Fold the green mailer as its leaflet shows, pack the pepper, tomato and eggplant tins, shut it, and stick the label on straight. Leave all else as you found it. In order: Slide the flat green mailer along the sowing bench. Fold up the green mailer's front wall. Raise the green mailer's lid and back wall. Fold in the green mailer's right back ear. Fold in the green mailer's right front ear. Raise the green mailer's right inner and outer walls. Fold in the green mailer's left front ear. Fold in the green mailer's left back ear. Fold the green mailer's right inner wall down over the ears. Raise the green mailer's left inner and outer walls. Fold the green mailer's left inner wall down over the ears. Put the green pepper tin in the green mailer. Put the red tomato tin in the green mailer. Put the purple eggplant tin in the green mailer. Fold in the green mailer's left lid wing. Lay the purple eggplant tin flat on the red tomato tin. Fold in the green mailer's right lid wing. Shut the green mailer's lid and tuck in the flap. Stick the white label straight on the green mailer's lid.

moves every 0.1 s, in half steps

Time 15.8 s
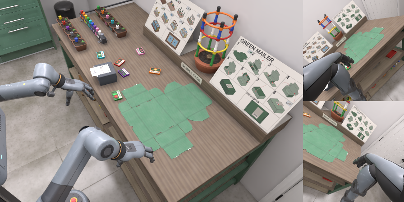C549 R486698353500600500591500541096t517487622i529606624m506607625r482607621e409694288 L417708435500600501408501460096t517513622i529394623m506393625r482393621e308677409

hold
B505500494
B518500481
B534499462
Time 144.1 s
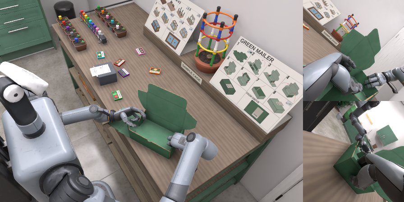C549 R533742392505593536413487547007t517543620i525567624m506567624r486544559e506708294 L487733421574502432433514427049t520485624i527419625m506419624r487459565e351732413

R492506509483512474500
R491508510482512472500
R491508510482512472500r500500499
R491508510482512472500
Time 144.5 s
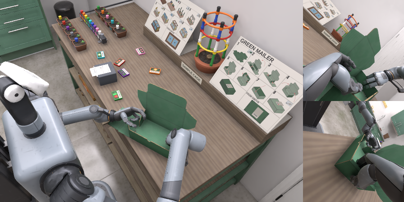C549 R533742392527594522417511555004t517544620i525565623m506565623r486543557e507706292 L487733421574502432433514427049t520485624i527419625m506419624r487459565e350732413

R491508510481512470500i499493498m500493497
R492508509482510472500t504520490
R494508508488506483500
hold
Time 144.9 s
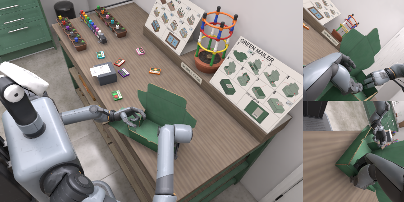C549 R533742392545589510425532558005t516543621i525564623m506565622r486543557e508704293 L487733421574502432433514427050t520485624i527419625m506418624r487459565e350732413

hold
Rt505522488i500494498m500494498
R499508504501500502500
R501506502506496513500
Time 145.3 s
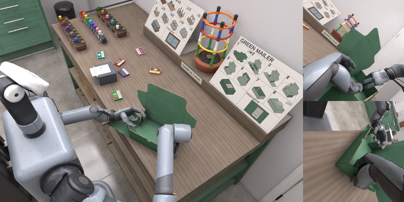C549 R533742392545589510425532558005t517542621i525564623m506565622r486543557e508704293 L487733421574502432433514427050t520485624i527419625m506418624r487459565e350732413

R503502501513492525500
R504500501517490530500
R504498501519488530500t504523489i499492498m500492498
R503498501518488528500
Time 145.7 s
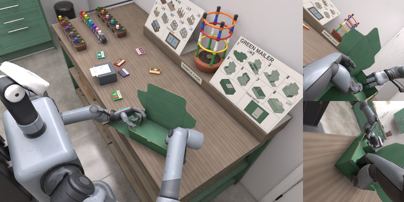C549 R533742392525594523416509554004t517545620i525565623m506566623r486543557e507705292 L488733421574502432433514427049t520485624i527419625m506419624r487459565e350732413

R503502501518488528500
R503504501519490530500i499490497m500490496
R503506501516490528500
R501508504510494518500
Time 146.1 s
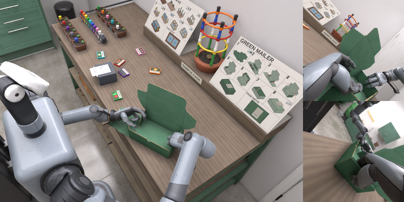C549 R533742392504593536413485547003t517545620i525564623m506565624r486543557e506708294 L488733421574502432433514427049t520485624i527419625m506419624r487459565e350732413

R501512504i499491498
R499516504
R499520503
hold
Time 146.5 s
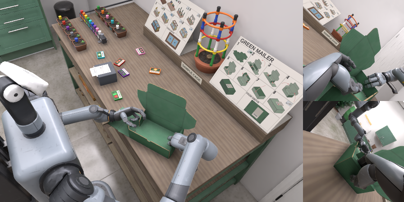C549 R533742392501592539413482546003t517545620i525564624m506565623r486544558e506708295 L487733421574502432433514427050t520485624i527419625m506418624r487459565e350732413

hold
R497526505495500504500t504519491i499493498m500492497
R496530506492500503500t504517492i500494498m500493497
R494532506487504492500t502514494m500494497
R491534510480510479500i500495498
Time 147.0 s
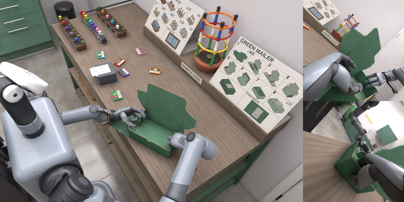C549 R533742392505593536413486547004t517544621i525564624m506565624r486543557e506708295 L487733421574502432433514427050t520485624i527419625m506418624r487459565e351732413

R491536510478512474500t502513495m500495498e504492486
R491536510479510475500
R494536508484506484500t503513495i500496499
Rm500497499
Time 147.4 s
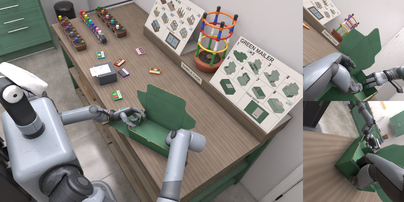C549 R532743392524594525416508554005t516542622i525563623m506563622r486543555e507705292 L487733421573502432433514427049t520485624i527419625m506418624r487459565e350732414

Ri500498500
hold
R499528504t502513495i500499500m500499500
R497514505496500508500t502511496
R497500505499498511500t502509497i500501500m500501500
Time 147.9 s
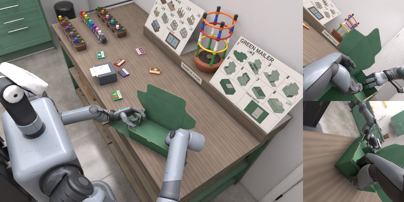C549 R532743392524594524416507554005t516541622i525563623m506563623r486543555e507705292 L487733421574502432433514427049t520485624i527419625m506419624r487459565e350732414

R499496504506494519500t502509497
R501496504513490525500t502508497
R503498501516490528500t501508497
R503500501516490528500t501508497
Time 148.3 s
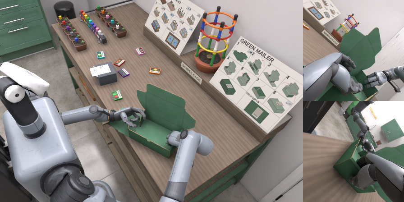C549 R532742393507594533413490548008t517540622i525564623m506565623r486543557e507706294 L487733421574502432433514427049t520485624i527419625m506419624r487459565e350732414

R503500501510494518500t501508497i500501500
R499500504503498508500
R499502503i500499500m500499500
R499502503i500499500
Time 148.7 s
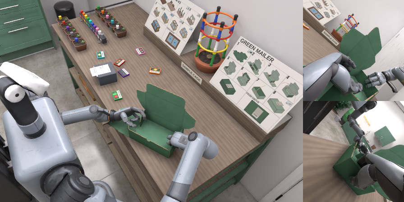C549 R532741393498593537413480545009t517540622i525565623m506565623r486543557e507707295 L487733421574502432433514427049t520485624i527419625m506419624r487459565e350732414

hold
R499502504t501511496i500498499m500497499
Rt502520492i499493498m500493498r500499501
Rt503527487i499490497m500490496
hold
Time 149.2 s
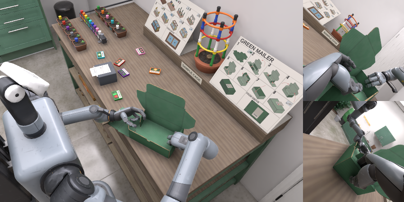C549 R533741392498593537413480545005t516541622i525562623m506563623r487542558e507707295 L488733421574502432433514427049t520485624i527419625m506419624r487459565e350732414

R497504503t504526487m500491496r500500499
R497510503i499492498
R497516503499500498500t504526487
R497520505
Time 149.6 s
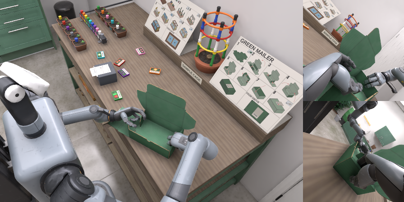C549 R533742392499593537413481545004t516542622i525562623m506563623r486543557e506708295 L488733421574502432433514427049t520485624i527419625m506419624r487459565e350732414

R497526503497500499500
R497526503
R497526503
hold
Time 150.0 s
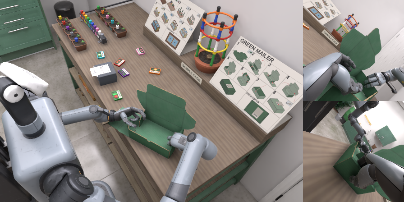C549 R533742392500593538413482546004t516542622i525562623m506563623r486543557e506708295 L487733421574502432433514427049t520485624i527419625m506419624r487459565e350732414

hold
hold
hold
hold
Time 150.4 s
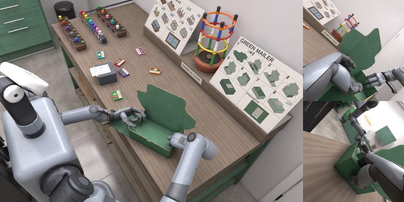C549 R533742392501593538413482546004t516542622i525562623m506563623r486543557e506708295 L487733421574502432433514427049t520485624i527419625m506419624r487459565e350732414

R499528503
R499532503496500499500
R497532505488506489500
R494532506480510479500
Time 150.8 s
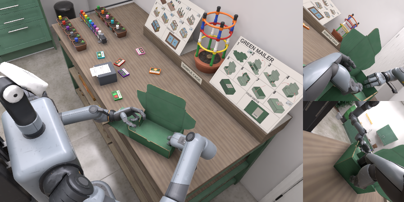C549 R533742392505593535413487547004t516543622i525563623m506563623r486543557e506707295 L487733421574502432433514427049t520485624i527419625m506419624r487459565e350732414

R494534506478512474500
R494536506478510474500
R496536506484506484500
hold
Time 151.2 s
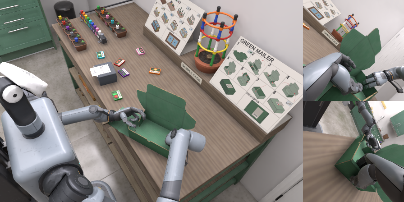C549 R532743392524594524416508554003t515542622i525562623m506563622r486542556e507705292 L487733421574502432433514427050t520485624i527419625m506418624r487459565e350732414

R499534504
hold
R499530504t504520492i499493498m500494499
R498510507487500511500t501507498i500498500m500498500r500500501
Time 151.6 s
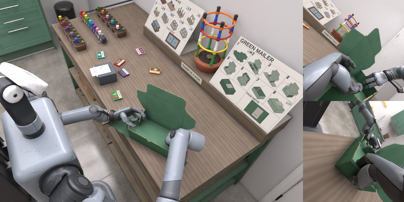C549 R532743392524594523416508554004t515542622i525562623m506563622r486542556e507705292 L487733421574502432433514427049t520485624i527419625m506418624r487459565e350732414

R499490511479500518500t500499500i500501500m500501500r500500499
R500482513477498520500i500502500r500500499
R499482511479498520500t500500499i500502500m500502500
R500490506487500513500t500500499i500503500m500503500
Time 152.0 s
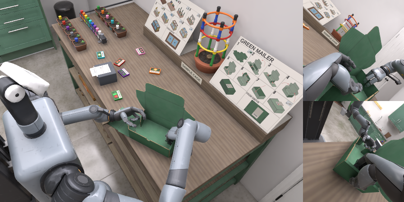C549 R532740393510599508415504552011t515537623i525564623m506564622r486542555e511702301 L487733421574502432433514427049t519485624i527419625m506419624r487459565e350732414

Rt501495499i501506500m500507500r500499502
R502500499t501485500i501509501m500509502r500499505
Rt502483500r500499505
Rt501489501i500503501m500503502r500499505
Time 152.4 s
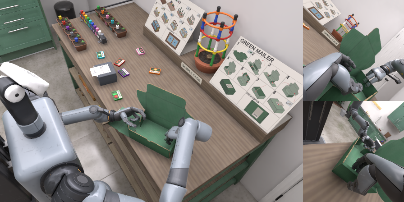C549 R532739393509599508415504552034t516522623i526573624m506573624r487541560e511701302 L487733421574502433433514427050t520485624i527419625m506419624r487459565e350732413

Rt501497501i500499500m500499501r500499506
R501504504t500504501i500498500r500499506 L503512503
Rt500506500i500495500m500495500 L503498501
Rt500506500m500495500 L501484504
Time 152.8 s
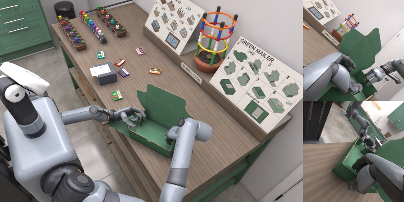C549 R532740393509599508415504552028t517525624i526570625m506570625r487540566e511701302 L487732421574502432433513427050t518486624i527419625m506419624r487459565e350732414

Rt500505500i500496500m500495500 L492466509
Rt500504500i500495500m500495500 L479456513t500502500i500499500r500501502
Rt500504500m500495500 L457466523
Rt500504500i500495500m500495500 L448482533501502502500t500501500r500500501
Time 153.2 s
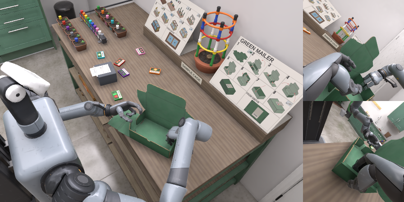C549 R532740393509599508415504552017t517530624i525564625m506564625r487540567e511701302 L481725425574502432433512427052t517488624i527419625m506419624r487460567e345729415

R498502501500504500500t500504500i500495500m500495500 L470496537506504504500
R497502499500510500500t500504500i500495500m500495500 L502508537511506509500
R497502497500516500500t500504500i500495500m500495500 L516514535515506512500
R496500495500522500500t500505500i500495500m500495500 L519514536515506514500
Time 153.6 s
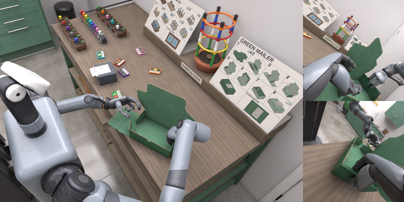C549 R531740393510599507420504560008t516534624i524558625m506559625r487540567e511702300 L481727433570513430429513431052t517488624i527419625m506419624r487460567e344726423

R492500494500528500500t500499500i500495500m500500499 L517514537515506514500
R488502496501532502500t500500499i499494500m500500499 L517512537515506512500
R487502498501532502500t501508498i500498499m500495498 L516514535515506512500
R487500500500532500500t503521493i500494496m500490496r500501498 L516514535513506514500
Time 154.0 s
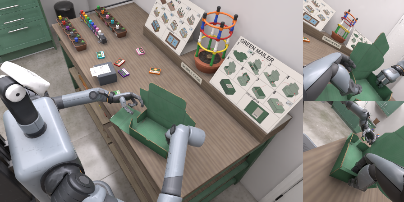C549 R529740392510599504436503577007t516533624i524554625m506558625r487540567e508704294 L484730441565527429424513436052t517488624i527419625m506419624r487460567e348725433

R487500500500530500500t505532487i499489494m500485493r500500497e492500475 L516514535515506514500
R488500502500526500500t505533485i499487494m500483491r500500497 L516514535515506512500
R491500503500518500500t505531486i499485494m500484492r500500497 L516514535515506512500
R492502503500512500500r500500497 L516514535515506514500
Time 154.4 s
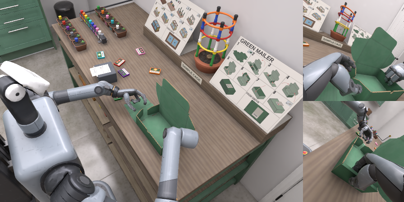C549 R526740393511599502450503587004t516536623i524556624m506557624r487540562e507704290 L488734449558541430420513442052t517488624i527419625m506419624r487460567e354722441

Rr500500497 L518512534515506514500
R500500500500502500500r500500497 L518512534515506514500
L518514534513506513500
Rr500501497 L515514533513506513500
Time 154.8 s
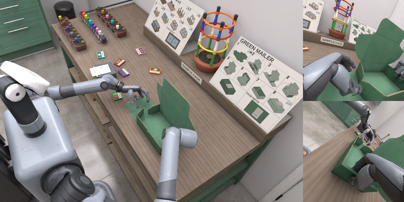C549 R526740393511599502452503588004t516536623i524556624m506557625r487540559e506705290 L491737456550554432416510447052t517488624i527419625m506419624r487460567e360719449

L509508520509504508500
hold
Rr500501499
hold
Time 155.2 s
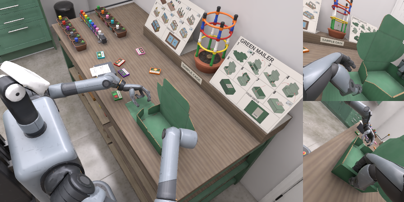C549 R526740393511599502452503587004t516536623i524556624m506557625r487542557e506705290 L492738458548557433415510448052t517488624i527419625m506419624r487460567e362718452

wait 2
R497498499 L499500498
L497500499
L497500499
hold
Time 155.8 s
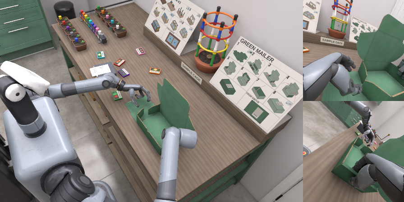C549 R526740393511599502452503587004t516536623i524556625m506557624r487542557e506705289 L492738458548557433415510448052t517488624i527419625m506419624r487460567e362718452

hold
R500502500 L509510478t500503500i500497500m500497500
L517520458t500508500i501492500m500492500
R500502500 L524518452t500514500i501487500m500487500
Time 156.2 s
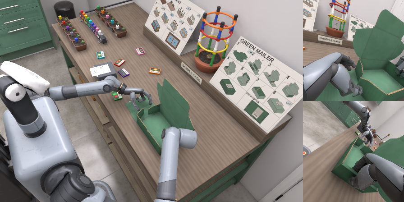C549 R526740393511599502452503587004t517536623i524556625m506557624r487542557e506705289 L494741452548557433415510448063t517493624i527413625m506413624r487460567e363720450

L526512453t500517500i501486500m500484500
L528506452i501491500
L528502452i500495500
L530500452i500496500
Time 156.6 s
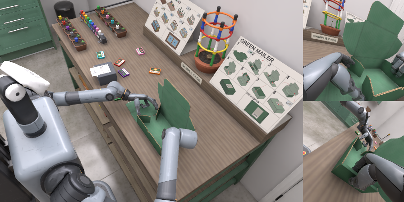C549 R526740393511599502452504588003t516536623i524555624m506556624r487542557e506705289 L500742442548557433415510448091t515508623i528401625m506400624r487460567e367725447

R496502501 L528502452
L517502469t502500500
L506500492t502501500i500499499
L491500516
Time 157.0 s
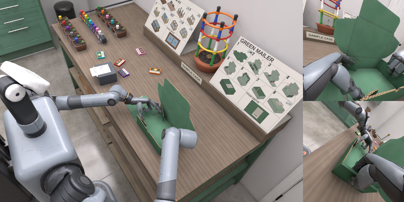C549 R526740393511599502452503587003t517536623i524555624m506556624r487542557e506705289 L503742437548556433415510448091t517507624i529399625m506399624r487460567e371728444

Rt503530486i499484493m500486493r500501500 L481500532m500499500
L477500537
L476500540
L471498546
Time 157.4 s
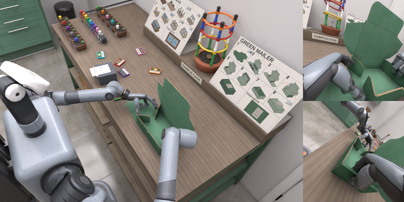C549 R526740393511599502452503588003t516536623i524555624m506557625r486543557e506705289 L498742446548556433415510448092t518507624i529398624m506399624r487460567e366724447

L467496553
L465492558t499500500i500501500
L466492556
L478494535
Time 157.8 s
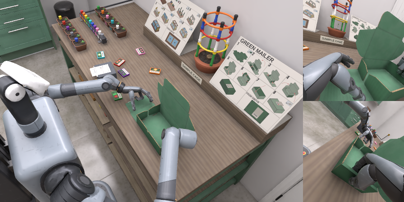C549 R526740393511599502452503588003t516536623i524555624m506557625r486543557e506705289 L490740457548557433415510448092t517508623i529399624m506399624r487460567e361718451

L491498511
hold
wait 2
Lm500507500
Lt500502499i500498500m500530493
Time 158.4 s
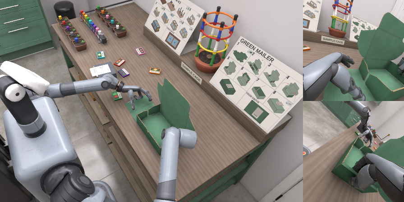C549 R526740393511599502452503588003t516536623i524555624m506557625r486543557e506705289 L490740458548557433415510448091t517508624i529399624m506400624r487460567e360717452

Lt500504499i500496500m500550472
Lt500505499i500496500m500545456
hold
hold
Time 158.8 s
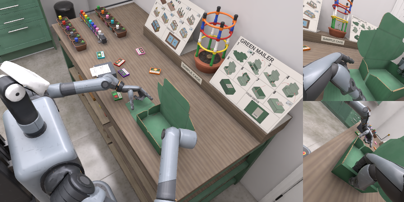C549 R526740393511599502452503588003t516536623i524555624m506557625r486543557e506705289 L490740458548557433415510448070t517512622i529395624m506455583r487460567e360717452

Lm500502493
Lm500501495
Lm500500496
hold
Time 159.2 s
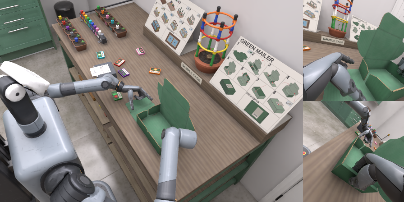C549 R526740393511599502452503588003t516536623i524555624m506557625r486543557e506705289 L490740458548557433415510448070t517513622i529396624m506456575r487460567e360717452

hold
hold
Rt502522492i499488495m500490496 L500500506509512497500t500491502i500503501
Rt500506498i500497499m500497499 L498498511520524495500t500485502i499509501
Rt500499500i500501500m500501500 L496496514523528494500t500484497i499511500
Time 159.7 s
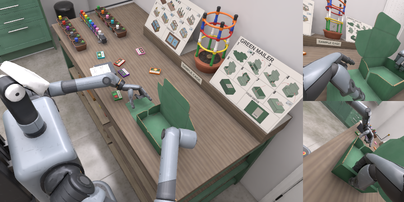C549 R526740393511599502452503588005t516535624i524556625m506557625r486543557e506705289 L489740459542562433410516459055t517501624i528404626m506456575r487460567e362716454

Rt500499500i500501500 L496498512523530494500t500488494i499509499
Rt500499500i500502500m500502500 L496496512521530493500t500490488
Rt500498500i500502500m500502500 L496496512521530493500t500489487i499506492
Rt500495500i501507500m500506500r500499502 L495498510523530494500t500489490i499511485
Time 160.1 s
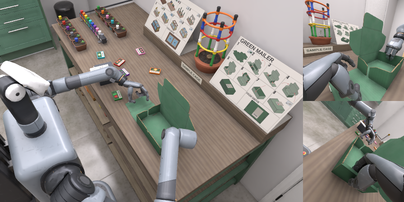C549 R526740393511599502452503587011t516532624i525559625m506560625r486543557e506705289 L488740462530571436405526483033t517485610i527415621m506456575r487460567e367715457

R501498502498500501500t501489500i501512500m500511500r500498506 L495498510523530494500t500497496i499511486
R499494511493496504500t501486500i501516500m500515500r500497507 L496498512523530494500t500497499i499509492
R497492522488492508500t500484500i502517500m500516500r500499506 L496498512521530495500t500496499i500500501
R496500525485492507500t500483500i502517500m500517500r500500504 L496498512521528495500t501489498i500505499m500500498r500500498
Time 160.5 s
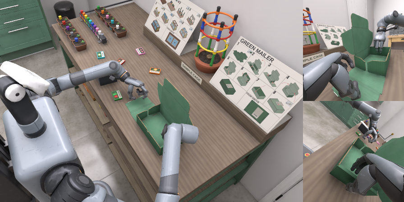C549 R526739395508600498449506586040t517518624i526575625m506575625r487540564e508704294 L487740464521579442405530507024t517481608i527425610m506456575r487460567e373714460

R496512520487494505500 L493498511523528492500t501499500i500504498m500501500r500501500
R496524512r500500502 L492498509523530492500t500496499i499510495m500500498r500500499
R496530506498500501500 L494498508521530495500t500505501i500499500m500500501r500500501
R497530503 L495498510521530495500
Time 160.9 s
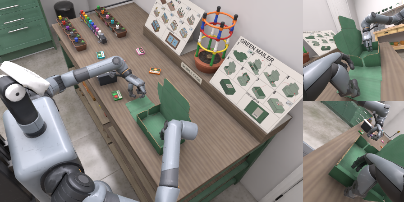C549 R525745398506599491447510584064t517506624i527586625m506587625r487541567e509704300 L485740467513588454412531535018t518478607i526430608m506456574r487460566e379711463

R499526503500500500500 L495498510523528494500
R499524503 L495500510523528494500i500499500
R496522501 L494500508523530494500
R497524499t500501500i500501500 L495502510521530495500
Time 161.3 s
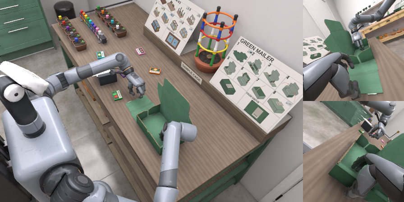C549 R524747398506600493447509584063t517506624i527585625m506585624r487541567e509705300 L483740470508594468424527559022t518480608i526427609m506456575r487460567e383709465

Rm500502500 L496506512521528495500
R499522498i500502500m500503500 L496510512521528495500
Ri500503500 L496514512523530494500
Rm500504501 L495528510521528495500
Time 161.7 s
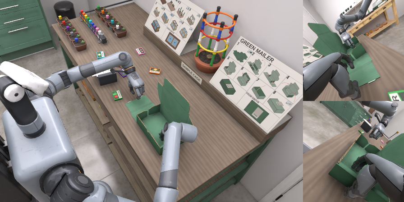C549 R524747398505600494447508584063t517506624i527585624m506585624r487541567e508706300 L482743473507598482440519578022t518480608i526427609m506456575r487460567e387707467

Ri500503501 L496538508519524494500
Rt500501500i500503501m500504501 L500530506511516496500
Ri500504501m500505501 L501512504
hold
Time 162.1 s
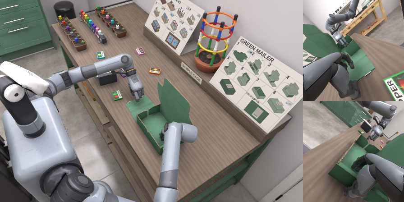C549 R524747398505600494447508584063t517506624i527585625m506586625r487541567e508706300 L481747474508599488449514585022t518480608i526427609m506456575r487460567e388707466

Rt500501499
Ri500505500
Rt500501500
Ri501506500m500504500 L503504503
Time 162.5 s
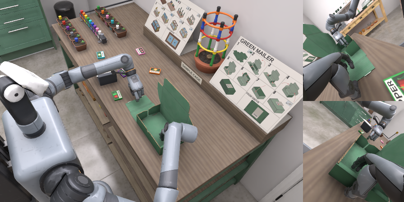C549 R524747398505600494447508584062t517507623i527585625m506587625r487541567e508706300 L481747474508599488448514584022t518480608i526427609m506456575r487460567e388707466

L504504505
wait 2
Ri501507500
Rt500500501
Rm500501501 L504508501
